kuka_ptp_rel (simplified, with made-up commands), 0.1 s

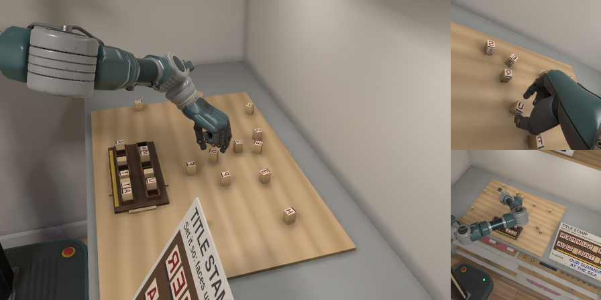R joints 94 45 -118 99 -132 67 -79, 600 -211 54, 0 0 -100, 87 -49 0, 20, tips 15 22 124, 15 72 126, 7 43 74, -10 40 66, -22 39 60. Torso joints 677. Base. Camera 390 -1030 643, 23 78 -58, 96 -27 1

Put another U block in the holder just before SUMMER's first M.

PTP_REL {A1 -0.58, A2 -0.04, A3 -0.12, A4 -0.48, A5 -0.41, A6 -0.83, A7 -0.23}
GRIP(12.8)
